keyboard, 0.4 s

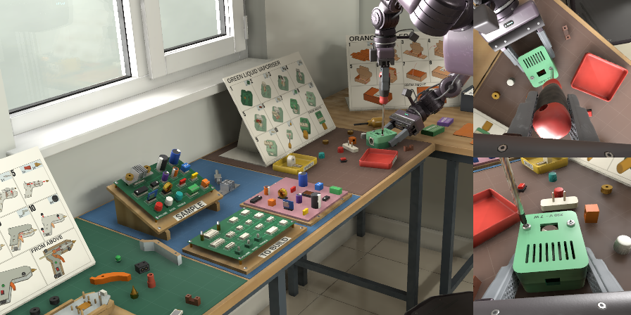R 441 721 1982, -81 45 -38, -42 0 91, 66. L 427 527 1946, 1 100 -1, -11 -1 -99, 33. Base. Camera 1478, -2 36 93, 100 6 0

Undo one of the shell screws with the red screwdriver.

R> x10 L> a1 f6 w1 q16 x10
